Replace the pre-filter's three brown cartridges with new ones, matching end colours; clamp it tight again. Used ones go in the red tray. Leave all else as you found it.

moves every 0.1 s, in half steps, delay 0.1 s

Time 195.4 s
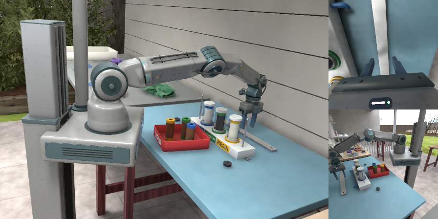C520 R611634563499600500589501546052e544547512

R500536500
R500526500
R500514500
hold
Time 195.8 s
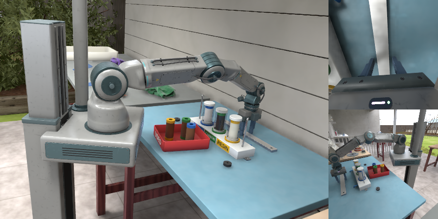C520 R611642563500600500589500546052e545553513

hold
R500498500500500500473
R500498500
hold
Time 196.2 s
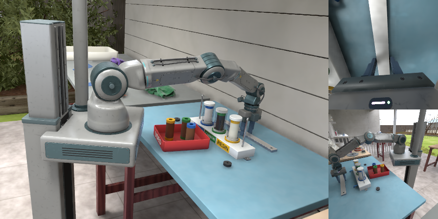C520 R611642563500600500589500546034e545554513

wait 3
R500488500
R498472499
R498446499e500464484
R495424496
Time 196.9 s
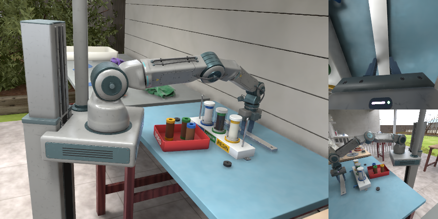C520 R611639564500600500589500546034e545550512

R489402494
R481392492
R470392486
R459398480500502500500
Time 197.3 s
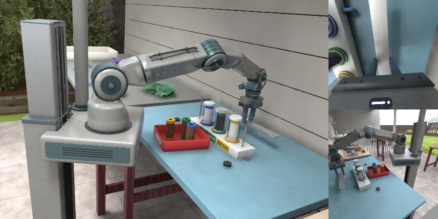C520 R608620562500600500589500546034e543534507

R446408478
R433416472
R421430468
R413442464
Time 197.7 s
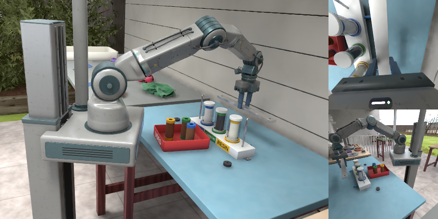C520 R598604559500600500589500545034e537518501

R410452462
R410462462
R424480467
R442500477
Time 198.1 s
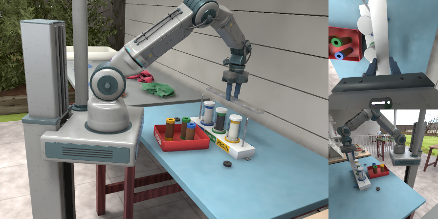C520 R579593550500600500589500545034e524497490

R469516488
R488520496
R498514499
hold
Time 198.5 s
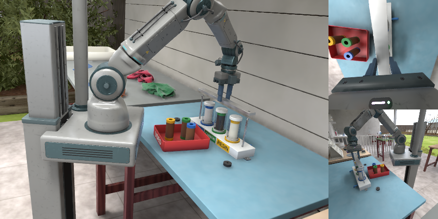C520 R573596548500600500589500545034e523495489

hold
hold
R500504500
R499510502e507508498
